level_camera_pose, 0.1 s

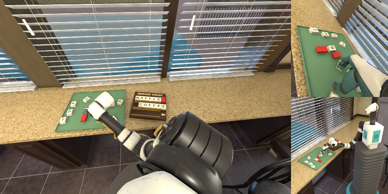R -291 615 448, -2 100 0, -69 -1 73, 45, tips 15 17 124, 23 77 125, 6 77 125, -10 40 66, -21 39 59. Base. Head -56 46. Camera 676, 0 72 69, 100 0 0
R427654362498600500431499573045t500500500i500500500m500500500r500500500l500500500 B500500500 E500500

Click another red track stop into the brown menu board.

R412654359499600500459499591045r500501499 E501500
